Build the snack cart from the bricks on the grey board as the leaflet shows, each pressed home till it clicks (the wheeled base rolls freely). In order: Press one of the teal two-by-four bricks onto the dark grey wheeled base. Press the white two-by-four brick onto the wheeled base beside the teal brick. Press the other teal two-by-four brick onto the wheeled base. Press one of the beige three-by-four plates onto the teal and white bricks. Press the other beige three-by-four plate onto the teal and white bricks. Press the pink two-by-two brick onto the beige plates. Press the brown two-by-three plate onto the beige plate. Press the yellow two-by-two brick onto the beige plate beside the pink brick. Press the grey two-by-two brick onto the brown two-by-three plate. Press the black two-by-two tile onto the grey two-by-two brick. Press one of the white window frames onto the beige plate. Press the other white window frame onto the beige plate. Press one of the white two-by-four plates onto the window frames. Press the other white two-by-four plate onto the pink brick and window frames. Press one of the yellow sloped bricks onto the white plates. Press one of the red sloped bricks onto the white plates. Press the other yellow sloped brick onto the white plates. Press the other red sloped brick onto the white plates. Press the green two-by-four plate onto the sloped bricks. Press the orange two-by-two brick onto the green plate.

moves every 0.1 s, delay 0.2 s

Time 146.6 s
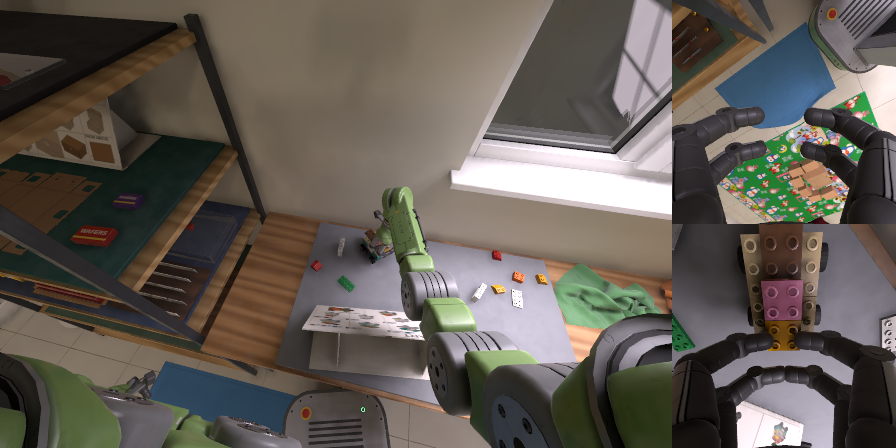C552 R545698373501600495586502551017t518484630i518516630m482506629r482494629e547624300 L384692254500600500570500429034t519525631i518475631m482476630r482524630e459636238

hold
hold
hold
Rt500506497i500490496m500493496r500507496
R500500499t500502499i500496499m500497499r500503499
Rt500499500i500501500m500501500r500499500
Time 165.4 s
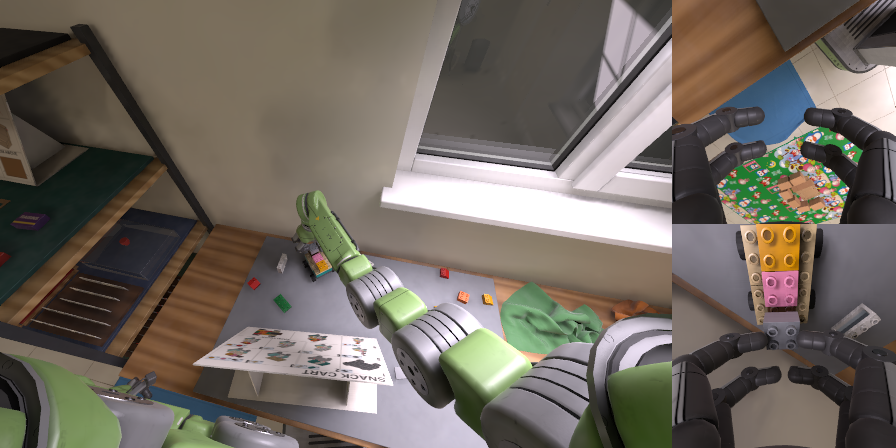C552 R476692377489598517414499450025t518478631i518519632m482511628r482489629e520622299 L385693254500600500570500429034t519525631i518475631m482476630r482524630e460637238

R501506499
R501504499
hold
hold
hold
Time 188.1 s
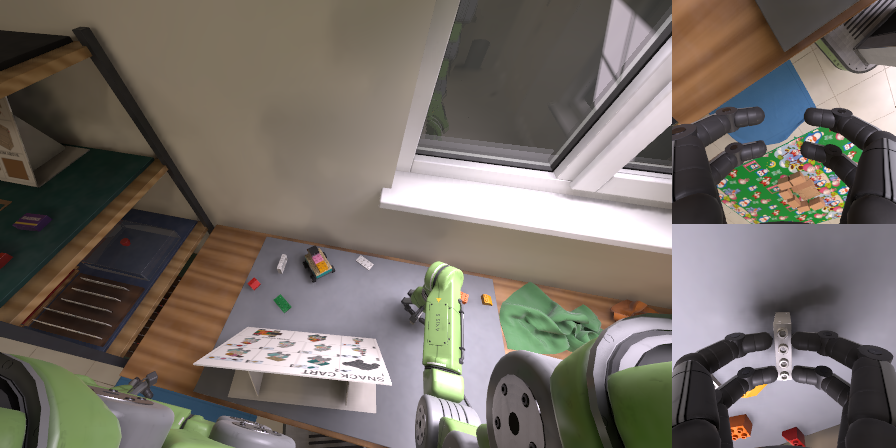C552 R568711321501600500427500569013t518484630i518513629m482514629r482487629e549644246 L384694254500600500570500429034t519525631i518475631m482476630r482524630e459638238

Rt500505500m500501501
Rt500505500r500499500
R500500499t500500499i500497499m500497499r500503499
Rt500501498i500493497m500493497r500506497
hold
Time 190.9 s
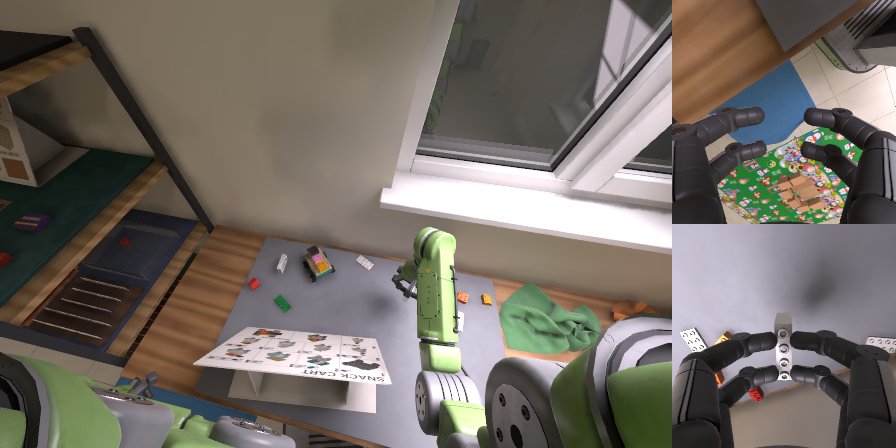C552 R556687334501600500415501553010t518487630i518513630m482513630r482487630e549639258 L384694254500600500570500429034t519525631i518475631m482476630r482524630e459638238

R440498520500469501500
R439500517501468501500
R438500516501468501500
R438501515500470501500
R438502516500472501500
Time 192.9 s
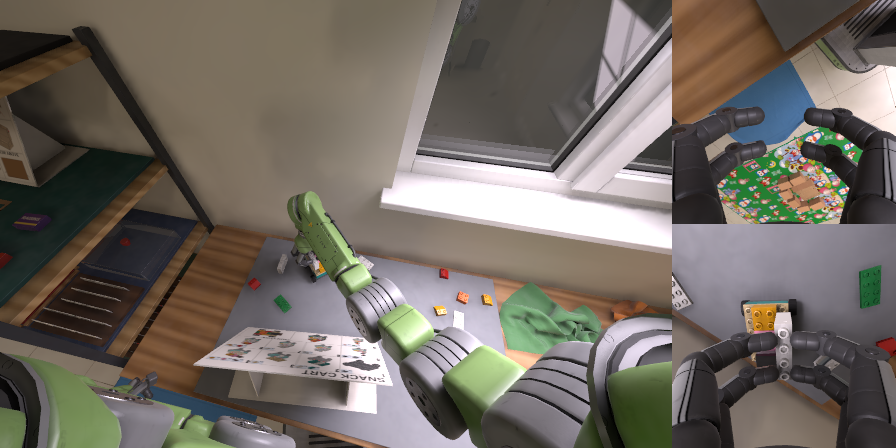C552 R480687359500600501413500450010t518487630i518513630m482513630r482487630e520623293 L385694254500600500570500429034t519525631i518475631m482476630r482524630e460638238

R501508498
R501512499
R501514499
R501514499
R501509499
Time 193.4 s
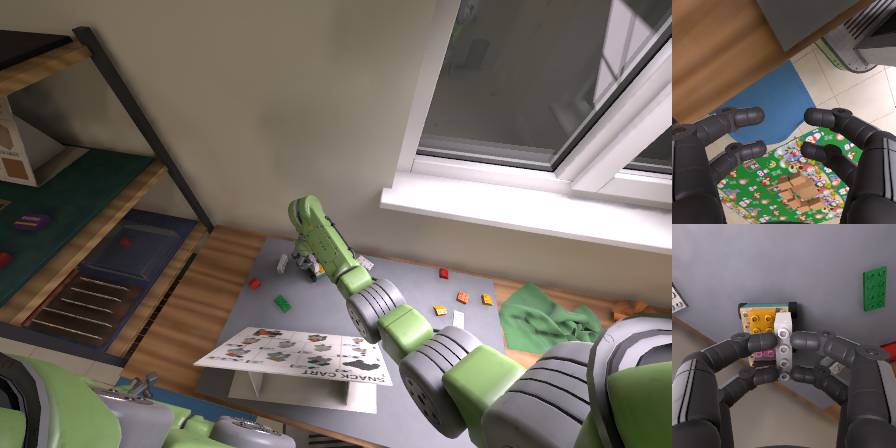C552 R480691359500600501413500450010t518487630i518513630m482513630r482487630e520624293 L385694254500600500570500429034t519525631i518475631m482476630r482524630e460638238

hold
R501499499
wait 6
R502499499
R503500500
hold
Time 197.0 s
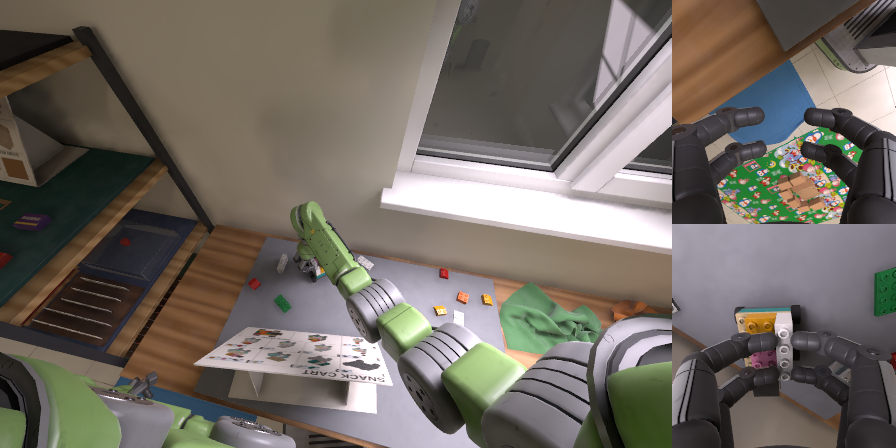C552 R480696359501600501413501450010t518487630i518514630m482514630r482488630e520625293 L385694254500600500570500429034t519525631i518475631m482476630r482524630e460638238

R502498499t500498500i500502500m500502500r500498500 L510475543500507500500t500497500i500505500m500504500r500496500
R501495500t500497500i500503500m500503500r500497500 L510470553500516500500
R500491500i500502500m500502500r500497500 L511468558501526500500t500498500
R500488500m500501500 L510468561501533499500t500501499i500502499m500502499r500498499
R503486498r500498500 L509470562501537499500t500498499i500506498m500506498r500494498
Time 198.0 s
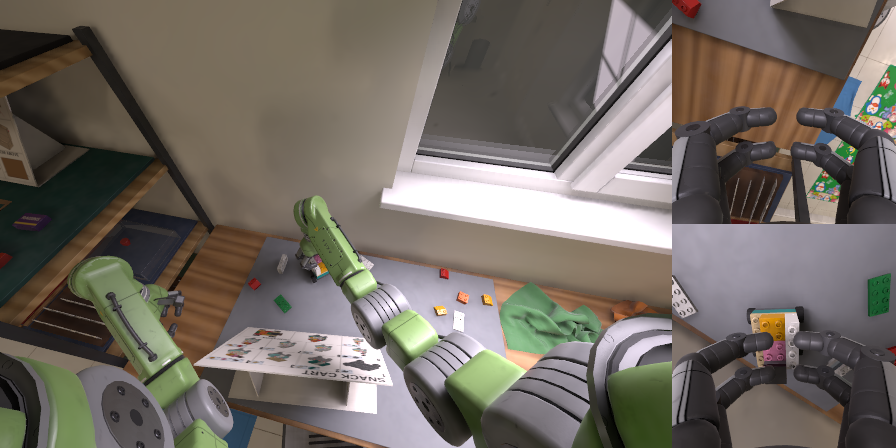C552 R485688357500600501413501451017t518483630i518516630m482517631r482483630e524627290 L392670305501600500499500400016t519518630i518486630m482485629r482515629e442629250

R558481478499516500500 L528497558501544500500
R560487477499519499500 L533508555501544500500
R560491478499520499500r500500501 L538517551501544500500
R560498477499520499500 L542527543501543500500
R561504477499520499500 L545535536501541500500
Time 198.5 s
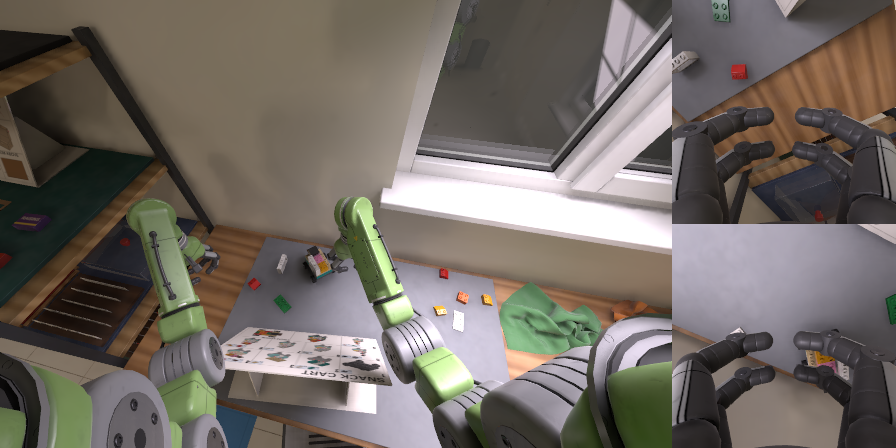C552 R513678347500600501403500474017t518483631i518516630m482517631r482483630e538633275 L404667336500600499427499432018t519517631i518483630m482484630r482516630e436627270

R561511477499520499500 L546540530501539500500
R559517478499519500500 L546542528502536500500
R556523479499517500500 L546543527502530500500
R553526480499514499500 L545542526501523500500
R545525483500509499500 L539537523501513500500
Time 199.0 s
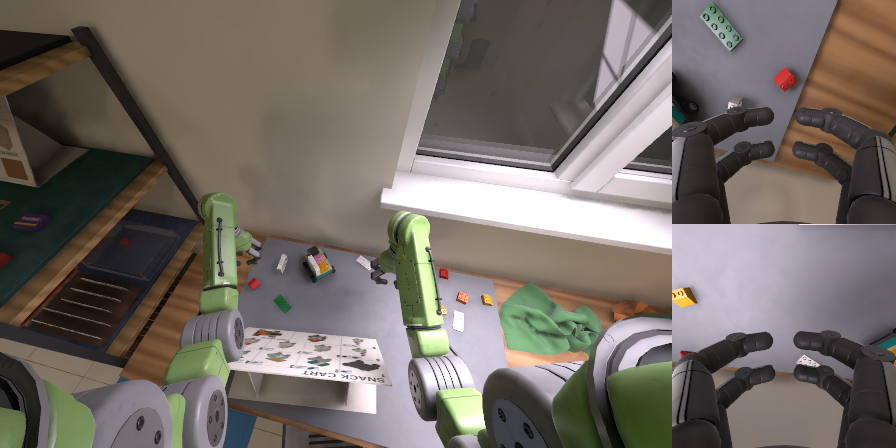C552 R544681336499600500400499509017t518483631i518516630m482517631r482483631e548637261 L427685356500600499400500498018t519517631i518483630m482484630r482516630e442631281

R535522486 L532531519
R523516490500501499500 L522522513
R514509493 L513513508
R506503496 L505506503
hold
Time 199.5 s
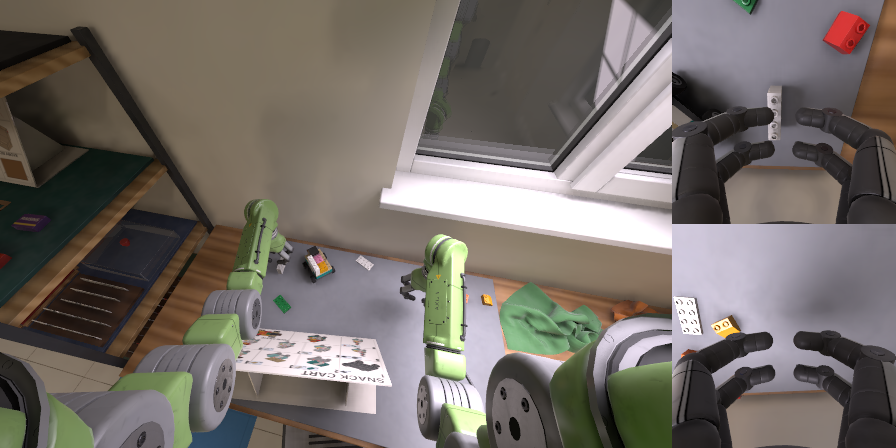C552 R565693328499600500403499523017t518483631i518516630m482517631r482483631e550641253 L446703367499600498402500519018t519517631i518483630m482484630r482516630e448628292

L499500498
hold
R500500499
hold
L501501498
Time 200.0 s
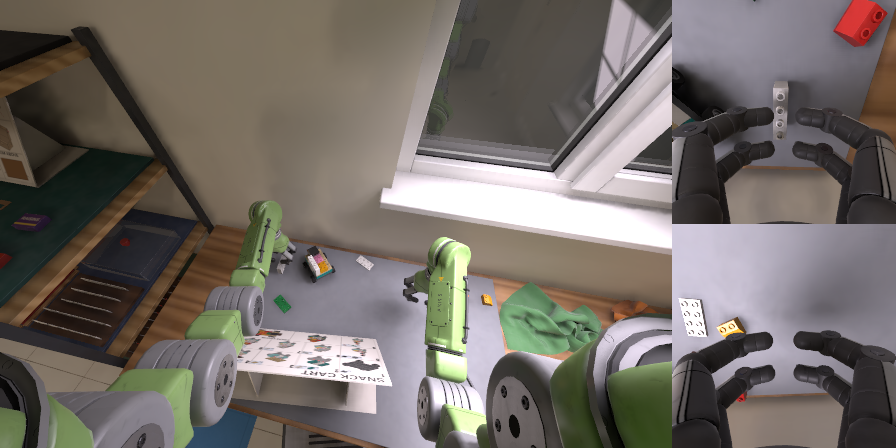C552 R566694328500600500403500523017t518483631i518516630m482517631r482483631e550641253 L447705369500600500402500519018t519517631i518483630m482484630r482516630e449628293

L501504497501501499500
L502506496
L501508496
L501508497
L500508498
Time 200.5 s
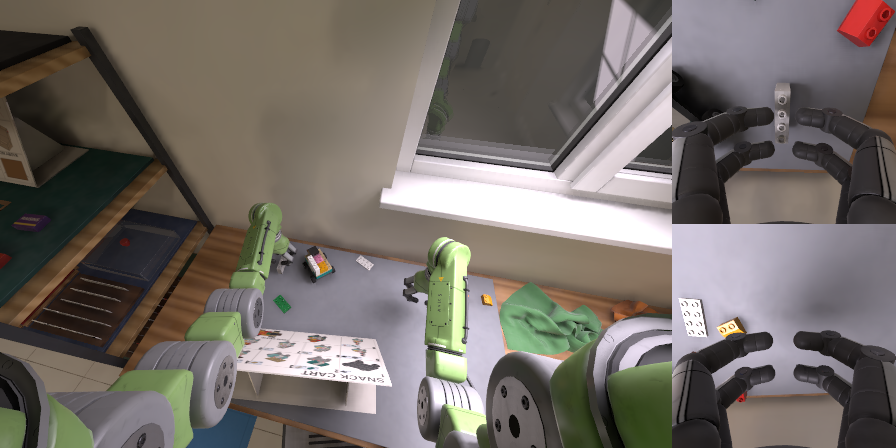C552 R566694328500600500403500523017t518483631i518516630m482517631r482483631e550641253 L448707368500600500402500520018t519517631i518483630m482484630r482516630e449629292

L500506499
L500504499
L500502499
hold
hold
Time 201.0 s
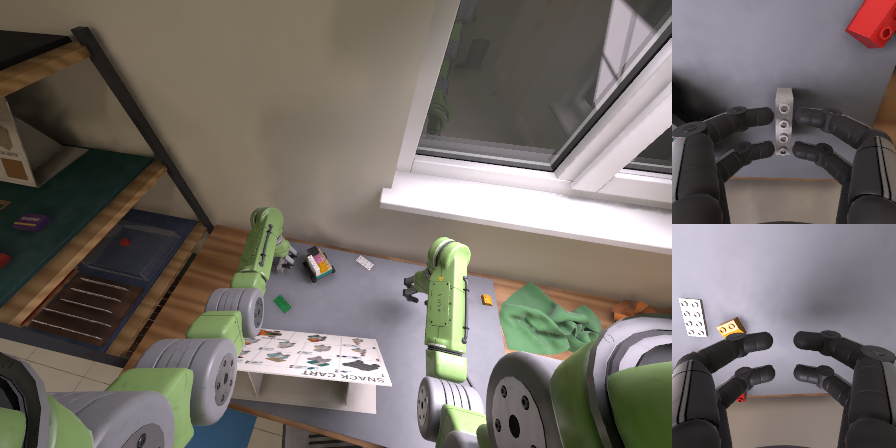C552 R566694328500600500403500523017t518483631i518516630m482517631r482483631e550641253 L448710367500600500402500520018t519517631i518483630m482484630r482516630e449629292

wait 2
Lt500496499i500502500m500502500r500498500
L500500498t500494499i500505500m500505500r500495500
Lt500495500
Lt500501500i500505500m500505500r500495500
Lt500500499i500502499m500502499r500498499
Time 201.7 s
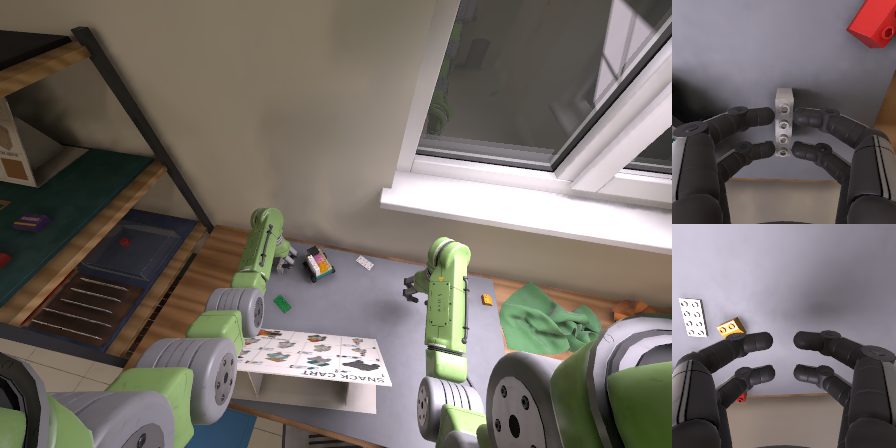C552 R566694328500600500403500523017t518483631i518516630m482517631r482483631e550641253 L448711367500600500402500520013t519514630i518485630m482485630r482515630e449629292

Lt500498498i500504497m500504497r500495497
hold
hold
hold
Li500503499
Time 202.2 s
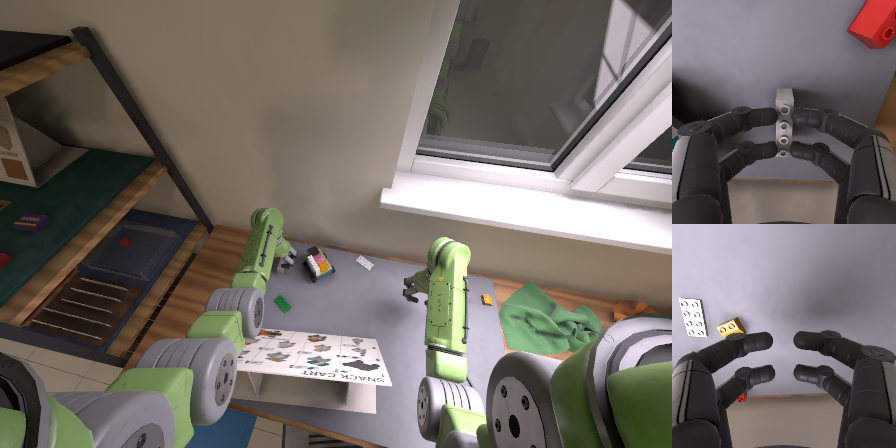C552 R566694328500600500403500523017t518483631i518516630m482517631r482483631e550641253 L448711367500600500402500520011t519513630i518487630m482487630r482513630e449629292

L500499499
L500498499
L500497499
L500493499i500504498m500504498
L500488499t500497499m500505498r500494497
L500486499t500497498i500505497m500506497
L500487499t500496498i500506497m500507497r500493496
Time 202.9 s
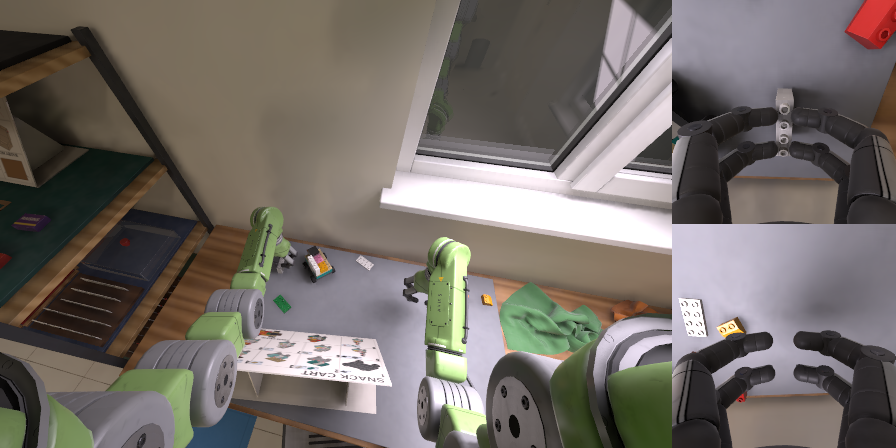C552 R566694328500600500403500523017t518483631i518516630m482517631r482483631e550641253 L448709367500600500402500520010t519513630i518487630m482487630r482513630e449629292

L500492499
L500496499
hold
Lr500492496
L500498499
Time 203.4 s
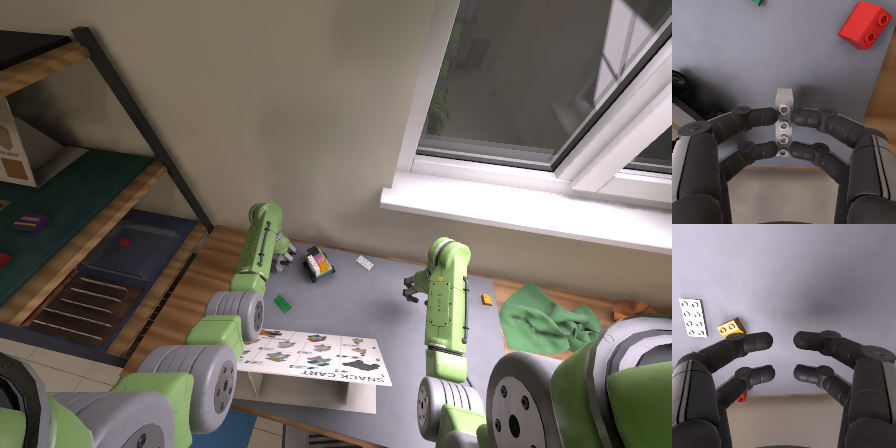C552 R566694328500600500403500523017t518483631i518516630m482517631r482483631e550641253 L448705367500600500402500520010t519513630i518487630m482487630r482513630e449629291

L501493499
L503485499
L507472499500495500500
L512461498500488500500
L522454497500481500500
L531455496499476500500
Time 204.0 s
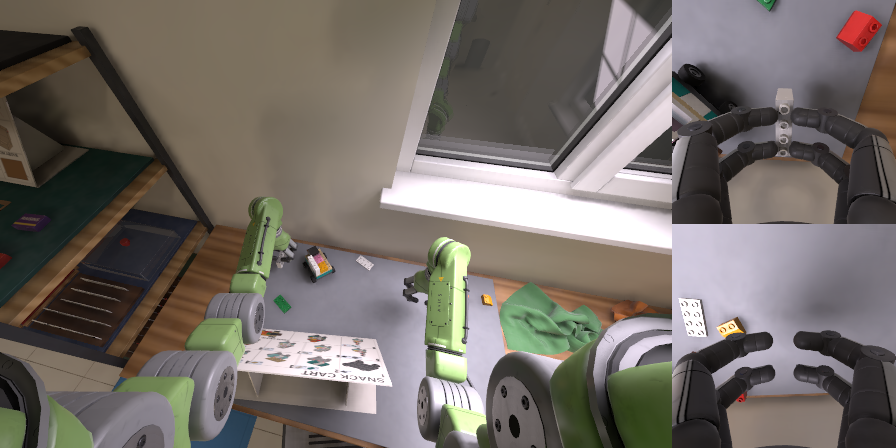C552 R566694328500600500403500523017t518483631i518516630m482517631r482483631e550641253 L450696367500600501401500515010t519513630i518487630m482487630r482513630e450629290

L542465496499473500500
L550479496499472499500
L555493496499474499500
L554503496499476499500
L545511496500483499500
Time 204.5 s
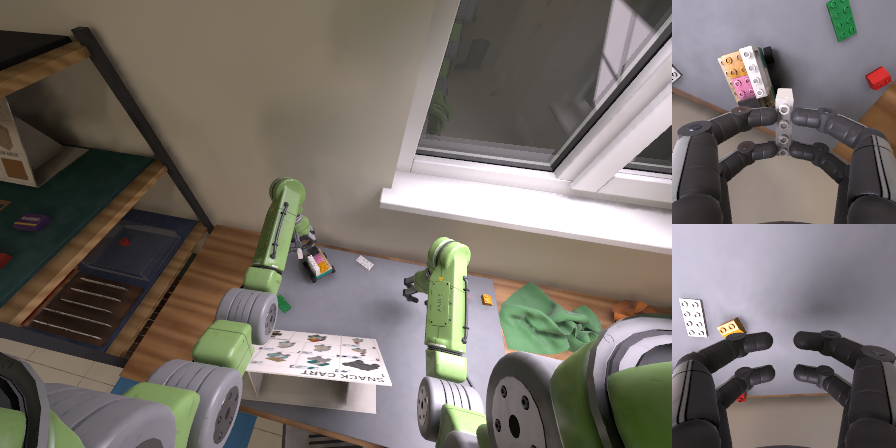C552 R566694328500600500403500523017t518483631i518516630m482517631r482483631e550641253 L470679366500600500405500470010t519513630i518487630m482487630r482513630e457625290

L534515496500490499500
L521514496
L511510498
hold
L500501499
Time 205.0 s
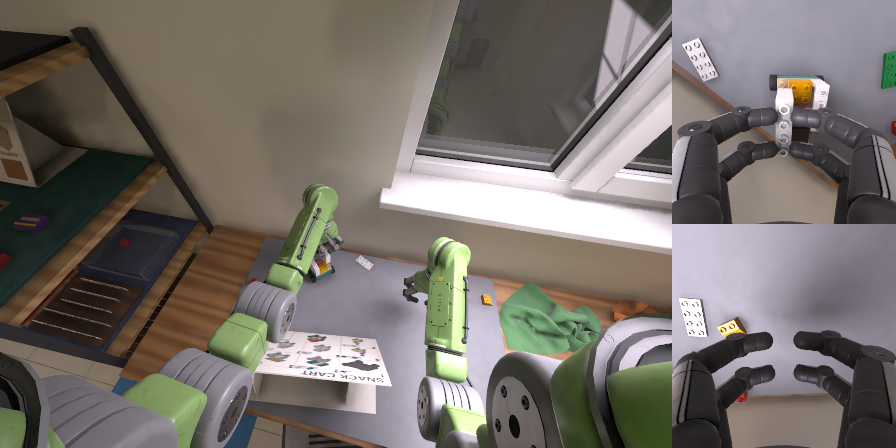C552 R566694328500600500403500523017t518483631i518516630m482517631r482483631e550641253 L489686364500600499413500450010t519513630i518487630m482487630r482513630e465623291

hold
hold
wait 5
L499500499501499500500
L500502498
L500507498501500499500
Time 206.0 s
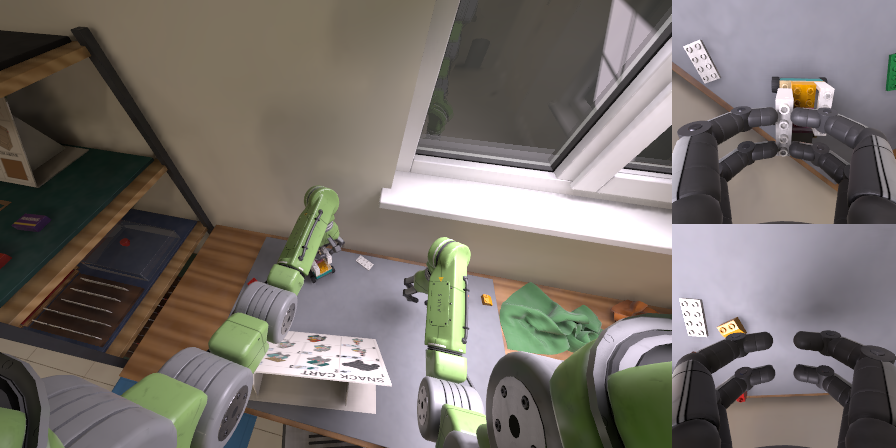C552 R566694328500600500403500523017t518483631i518516630m482517631r482483631e550641253 L490687365501600500413501450010t519513630i518487630m482487630r482513630e466623291

L500512499
L499515499
L499514499
L499508499
hold
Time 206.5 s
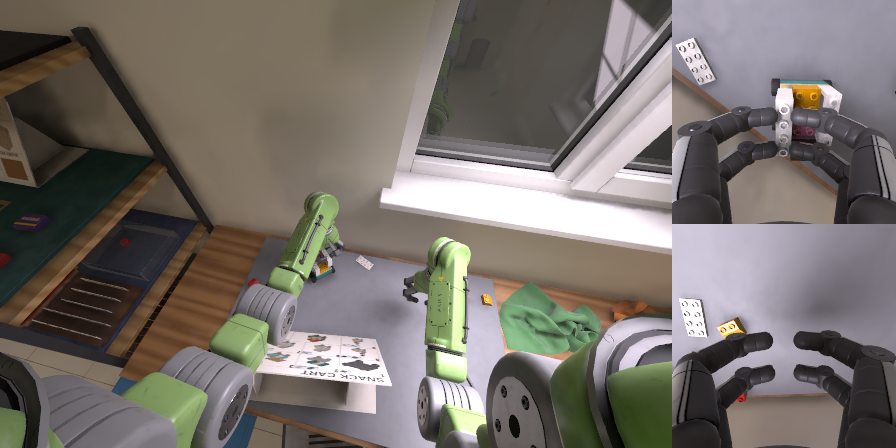C552 R566694328500600500403500523017t518483631i518516630m482517631r482483631e550641253 L490692365502600501413502450010t519513630i518487630m482487630r482513630e466624290

hold
hold
L499500498
L499501498500499500500
L499502498
L499502498
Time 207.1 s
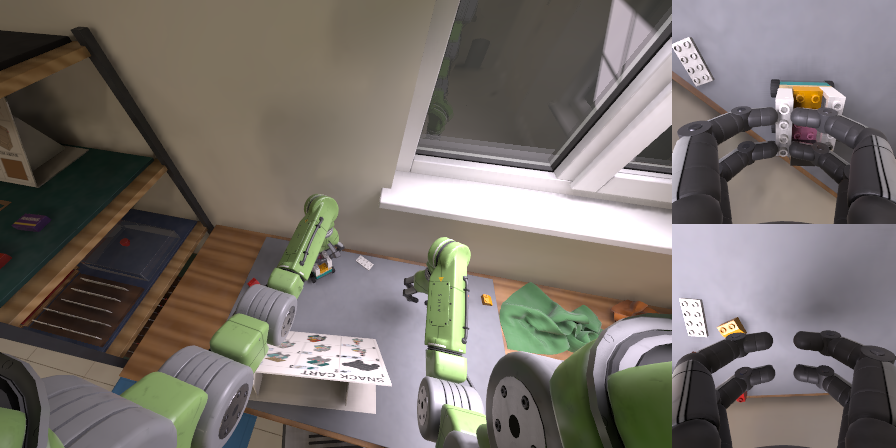C552 R566694328500600500403500523017t518483631i518516630m482517631r482483631e550641253 L490694364502600501414502450010t519513630i518487630m482487630r482513630e466625290

L499502498
L499502499
L499502499
L499503498
L499505497
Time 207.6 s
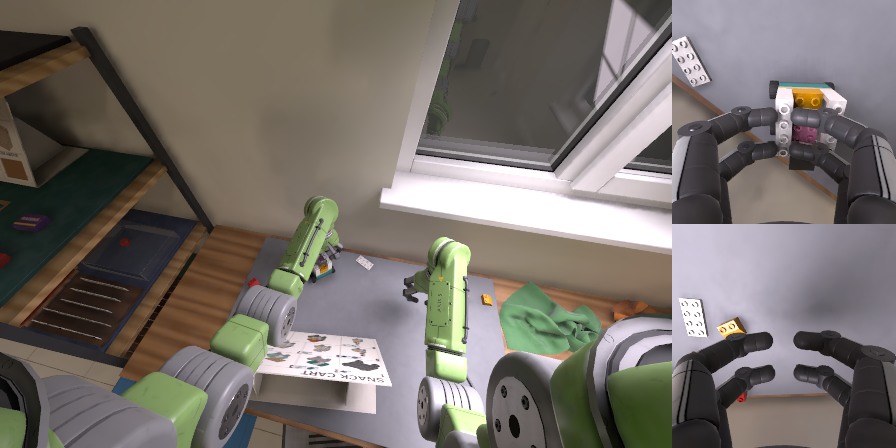C552 R566694328500600500403500523017t518483631i518516630m482517631r482483631e550641253 L490695364502600501414502449010t519513630i518487630m482487630r482513630e466625290

L499509497
L498512497
L498513496
hold
hold
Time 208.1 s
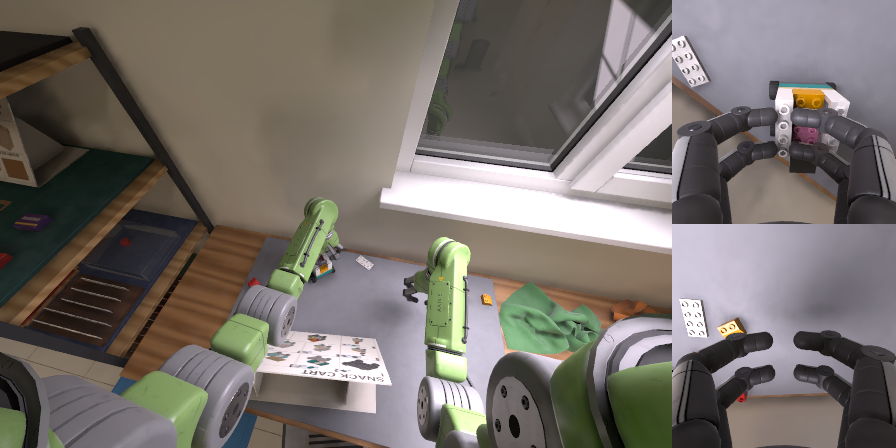C552 R566694328500600500403500523017t518483631i518516630m482517631r482483631e550641253 L490696365502600502414502449010t519513629i518486630m482486630r482513630e466625291

L498508497
L498505497
L499502497
L499500498
hold
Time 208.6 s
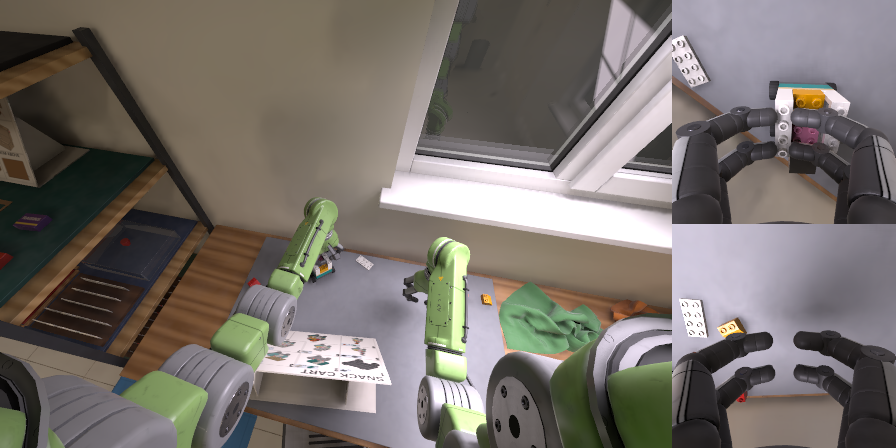C552 R566694328500600500403500523017t518483631i518516630m482517631r482483631e550641254 L490696365502600502414502449010t519513629i518486629m482486629r482513630e465625291

hold
hold
R507499497500499500500t500495500i500506501m500506500r500495500 L499500498t500498499i500504498m500504498r500496498
R515499495500495500500t500489500i500511501m500511500r500489500 L499499498t500501500i500501500m500501500r500499500
R524500492501482499500t500484502i500516503m500516502r500484502 L499498498i500499500m500499500r500501500
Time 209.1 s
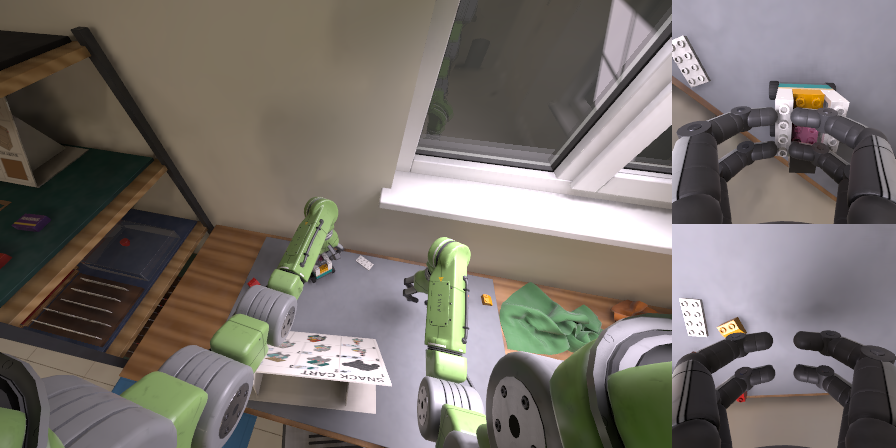C552 R566694328500600500403500523017t518483631i518516630m482517631r482483631e550641253 L490696364502600501414502449010t519513630i518486630m482486630r482513630e466625290

R530500490501469499500r500487502 L499497498t500502500i500498500m500498500r500502500
R531499490501461500500t500493502i500508502m500508502 L499495499t500503500i500497500m500497500r500503500
R529500490502458500500 L499492500t500502500m500498500
R526506491502457500500 L500489500i500499500r500502500
R523512492502458500500i500501500 L497487500t500501500r500502500
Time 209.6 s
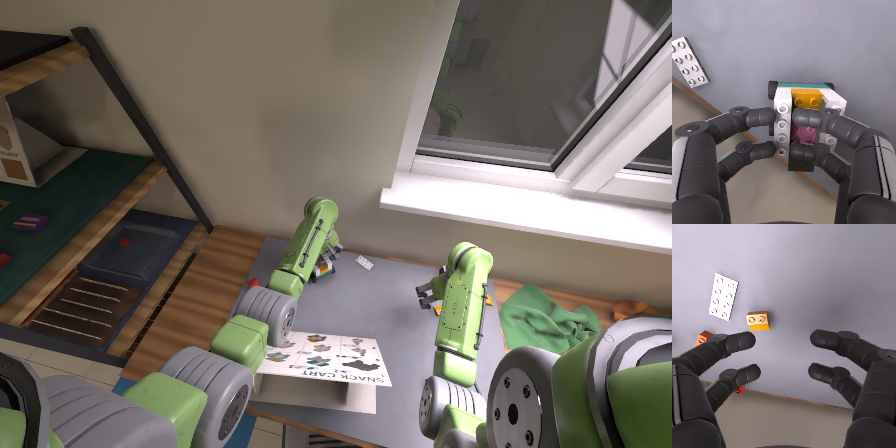C552 R581694324499600501403499476051t518466633i518533633m482533633r482467633e551640252 L490695364502600501414502449015t519515630i518484630m482484630r482515630e465625290

R521517493501458500500 L487488506t500501501
R520522494501458500500 L473489513501499500500
R518525494501462500500 L456493518501495500500
R516526494501470500500e507498506 L444496521500490500500i500499500e489498507
R512521495501482500500 L436498516499486501500
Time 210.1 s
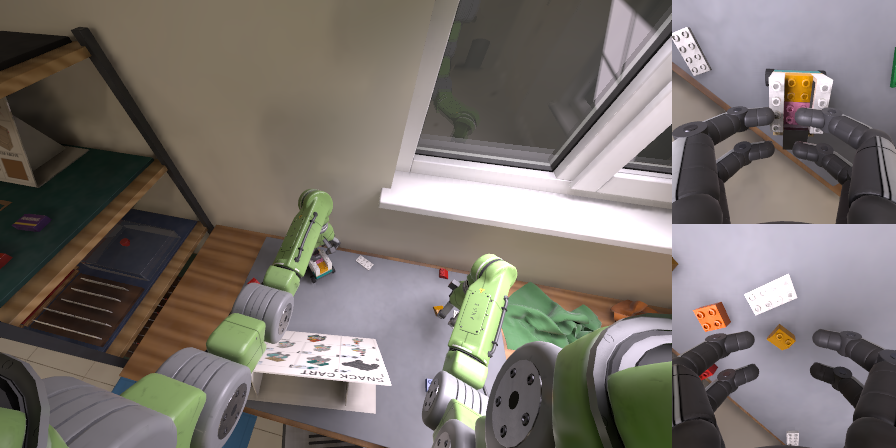C552 R592702321496600502440499420052t518466633i518534633m482534633r482466633e553639254 L484690367502600502414502449017t519517630i518484630m482483630r482517630e463624292

R508514496 L432498509499483501500
L432498498500481500500
R500501498 L434499487500481500500
L437500475499481501500
L442501465499482501500
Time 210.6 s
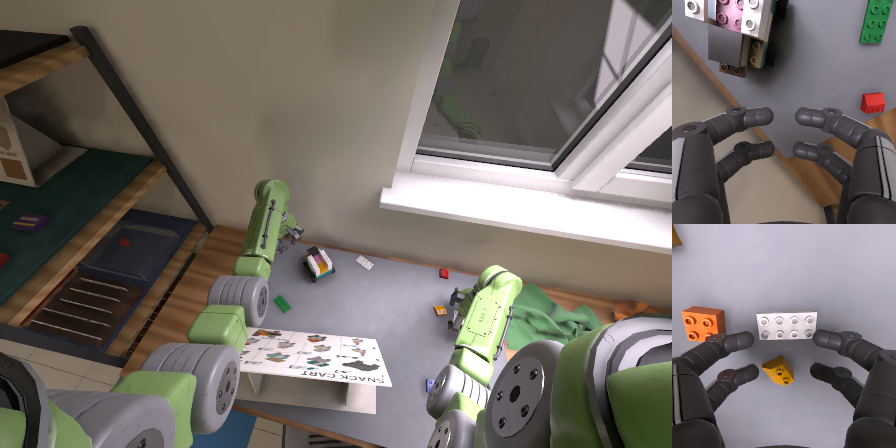C552 R598711318495600502466500406052t518466633i518534633m482534633r482466633e556639255 L452688373501600501430501428018t519517631i518483630m482483630r482517630e450622295

L449505456499484501500
L457507451500486501500
L467509453500490501500
L477509459499495501500
L486508471
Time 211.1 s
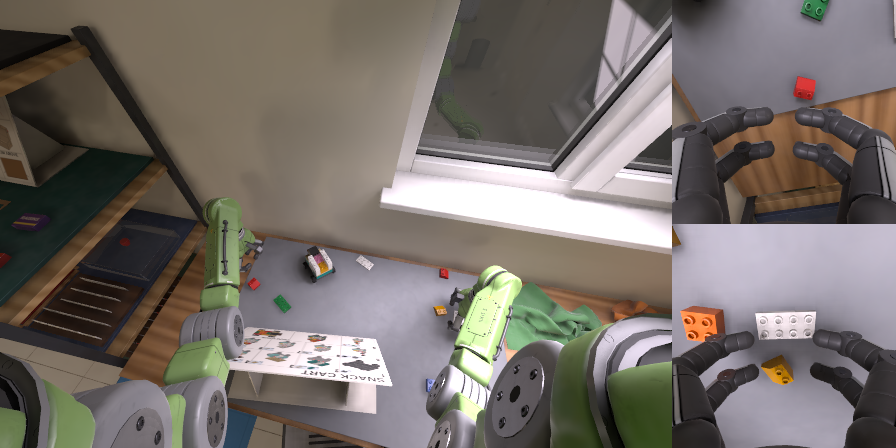C552 R598711319495600502466500406052t518466633i518534633m482534633r482466633e556639255 L423690355501600501456501410018t519517631i518483630m482483630r482517630e441631279

L492505482
L497503491
hold
hold
hold
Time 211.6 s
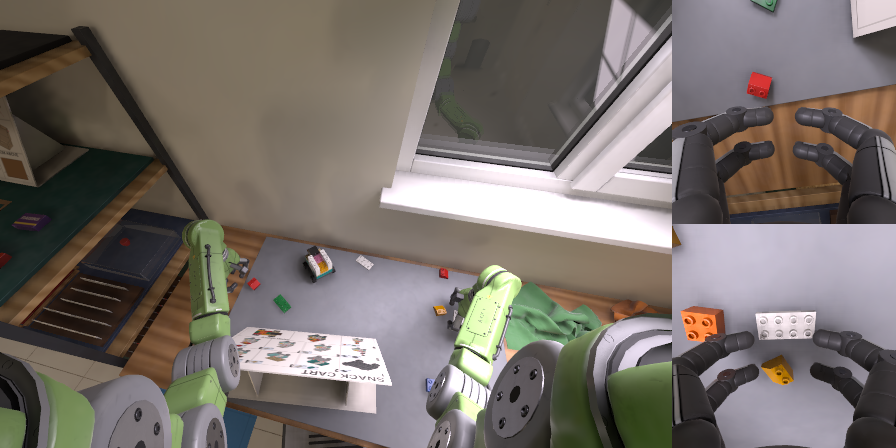C552 R598711319495600502466500406052t518466633i518534633m482534633r482466633e556639256 L416693341500600500460500409018t519517631i518483630m482483630r482517630e440635268

hold
hold
hold
R499500499
hold
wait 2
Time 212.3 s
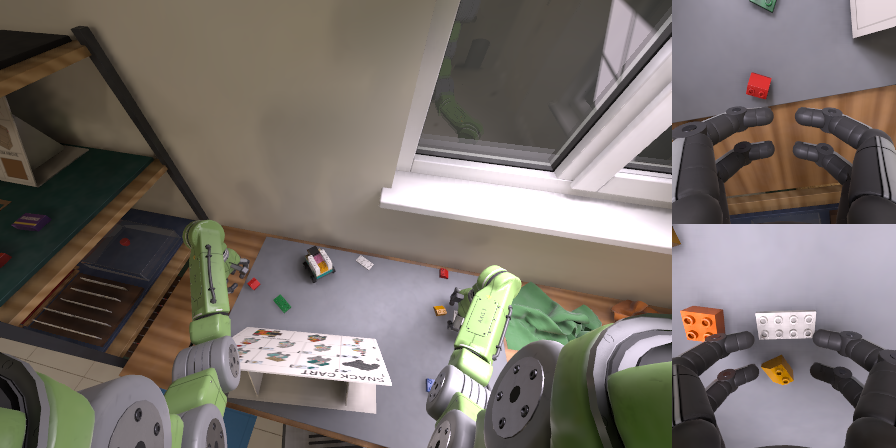C552 R598711319495600502466500406052t518466633i518534633m482534633r482466633e556639256 L416693341500600500459500409018t519517631i518483630m482483630r482517630e440635268

R500505498
R500511497
R500512497
R500510498
R499507499
R500504500
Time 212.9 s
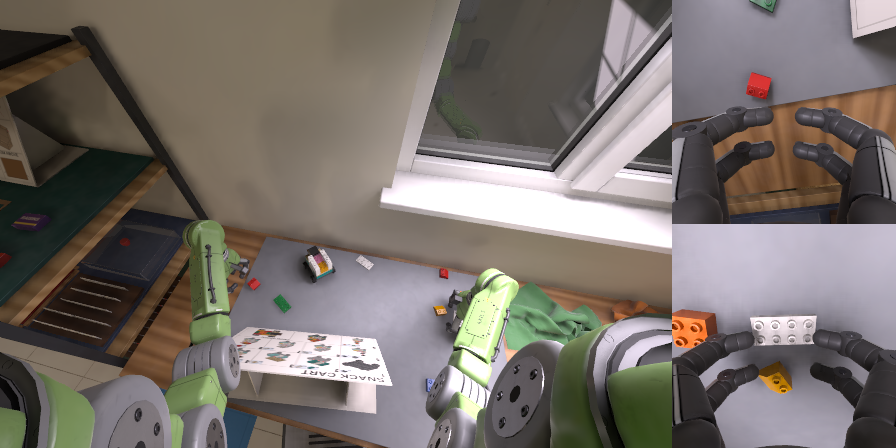C552 R598715318495600502466500406052t518466633i518534633m482534633r482466633e556640256 L416693341500600500459500409018t519517631i518483630m482483630r482517630e440635268

hold
R499502499
Rt500499501
Ri500498500
Rt500502498m500497497r500503497
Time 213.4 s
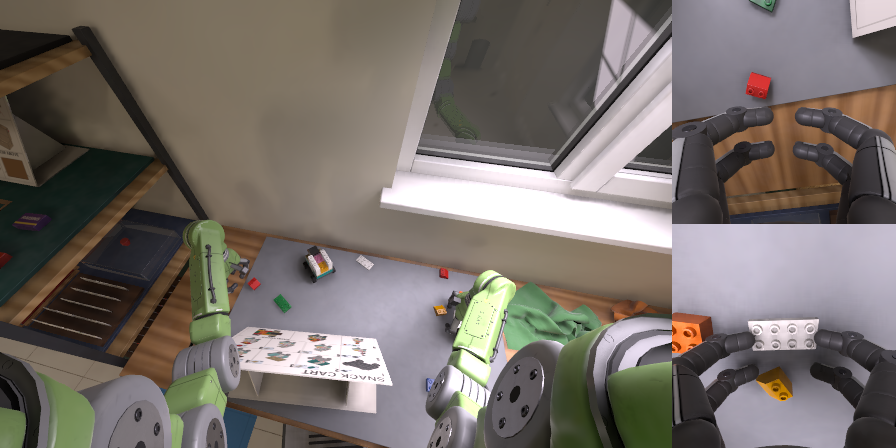C552 R598716319496600502466501406052t518467632i518535633m482534633r482466633e556640256 L416694341500600500459500409018t519517631i518483630m482483630r482517630e441635269

Rt500504498i500499500m500495497r500505497
R499501498
Rt500499501m500496500r500505500
Ri500498500m500499500r500501500
Rt500502501i500493499m500496499r500504499
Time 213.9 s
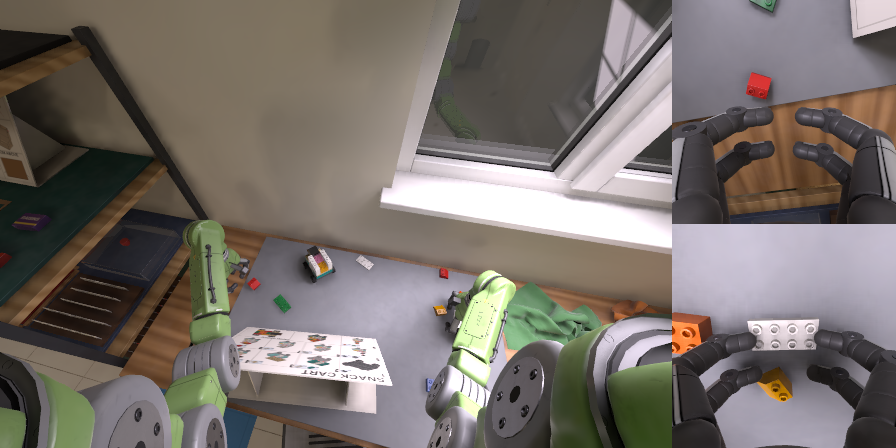C552 R598717318495600502466500406051t518468631i518535633m482529630r482471630e556640256 L416694341500600500459500409018t519517631i518483630m482483630r482517630e440635268

Rt500505499i500489497m500492497r500507497
Rt500508498i500486496m500490496r500509496
hold
Rt500509496i500485493m500495498r500505499
R499501499m500497500
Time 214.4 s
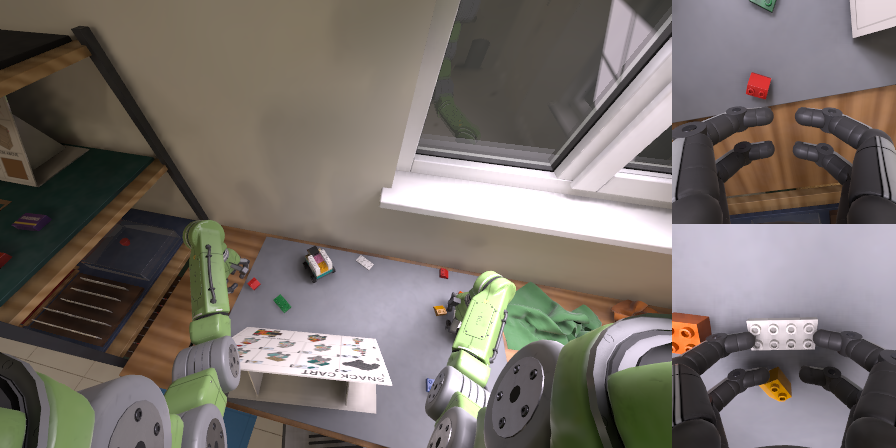C552 R598717318495600502466500406051t518467632i518534633m482521628r482479627e556640256 L416693341500600500459500409018t519517631i518483630m482483630r482517630e440635268

hold
hold
R499499499
R499497499
R500493499
R500488500
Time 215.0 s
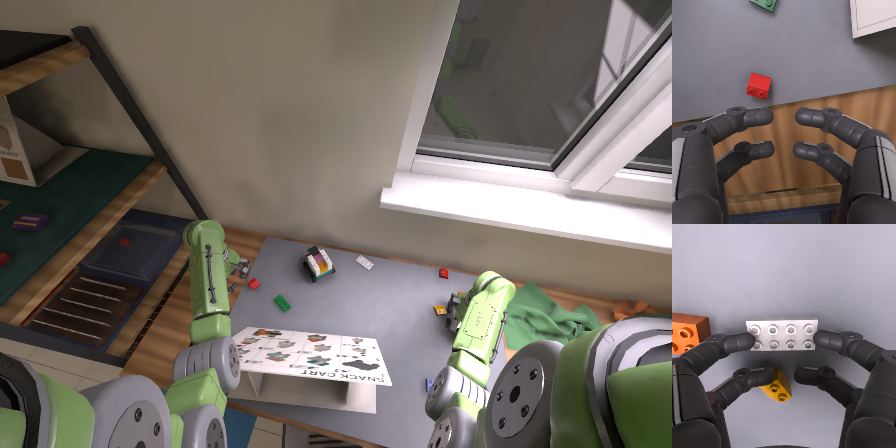C552 R597717318495600502466500406051t518467631i518534632m482517627r482483627e556640255 L416693341500600500459500409018t519517631i518483630m482483630r482517630e440635268

R500486500
R500488499
R500492499
hold
hold
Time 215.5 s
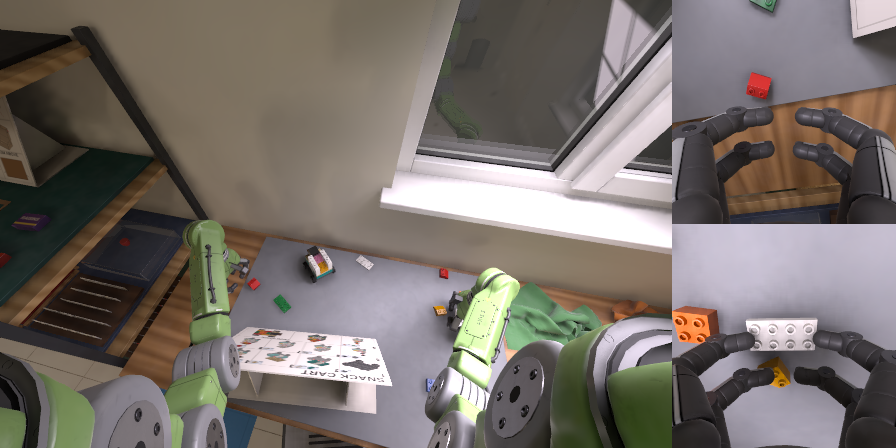C552 R597712318495600502466500406051t518467632i518534632m482517627r482483627e555639255 L416693341500600500459500409018t519517631i518483630m482483630r482517630e440635268

hold
R495494501
R489487503500499500500
R478475506500495500500
R467465510500489500500 L499499499
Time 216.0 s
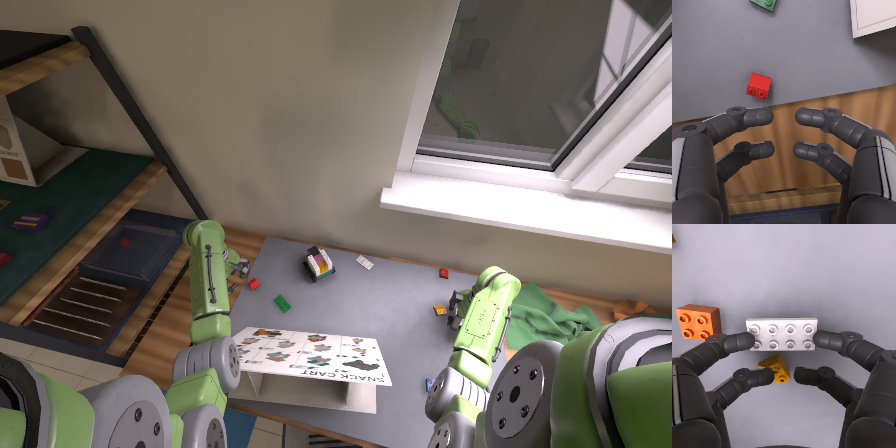C552 R596710318495600502466500406051t518467632i518534632m482517627r482483627e555639255 L416694341500600500459500409018t519517631i518483630m482483630r482517630e440635268

R460458513500478500500
R456455514500467500500
R454458515500461500500t500510496i500486495
R454463516500458501500
R453471516500457501500
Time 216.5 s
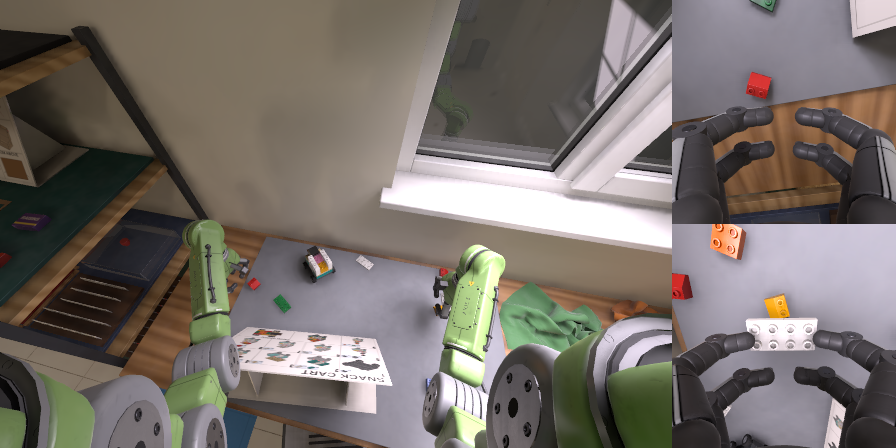C552 R580692324496600501496501400051t518467632i518534632m482517627r482483627e552635253 L416693341500600500459500409018t519517631i518483630m482483630r482517630e440635268

R452477516500457501500
R451484516500457501500
R450489516500457501500
R450495516500457501500
R450498517501457501500
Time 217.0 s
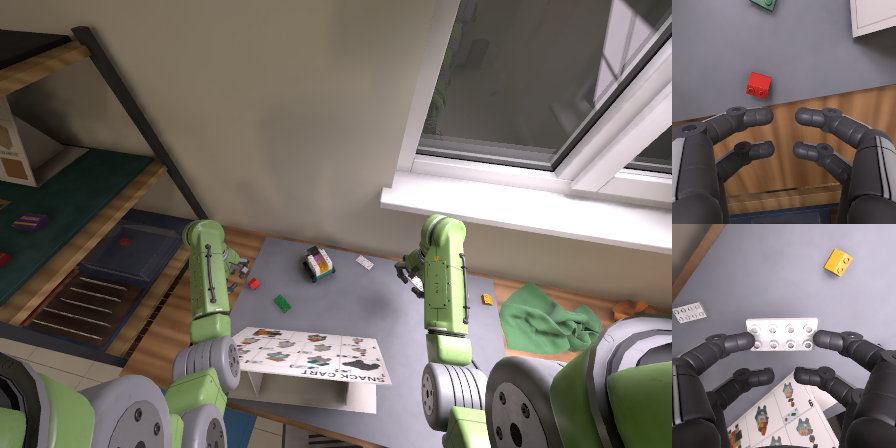C552 R555678333497600498566500425051t518467631i518534632m482517627r482483627e550628258 L416693341500600500459499409018t519517631i518483630m482483630r482517630e440635268

R449502517501458501500
R447505517501458501500
R444509518501458501500
R442512519501459501500
R441517520500462502500
